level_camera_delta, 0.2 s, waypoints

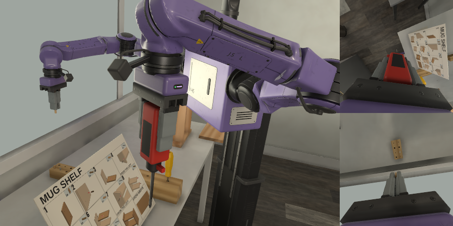R -431 388 1061, 0 100 0, -32 0 -95, 6. L -10 215 461, -2 100 0, -61 -1 79, 46. Base. Camera 1458, 3 34 94, 100 -7 0

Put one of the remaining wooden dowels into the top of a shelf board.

R501500500500500501494 L501498500500500499490 B482500471
